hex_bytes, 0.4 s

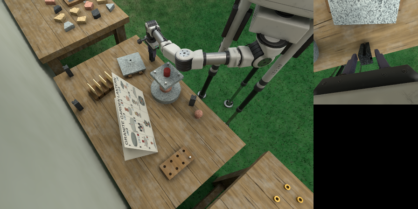R -35 967 922, -1 100 0, -55 -1 83, 52. Base. Camera 1042, 0 89 46, 100 0 0

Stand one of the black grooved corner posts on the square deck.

7FE7FF80D800800800E49800800800
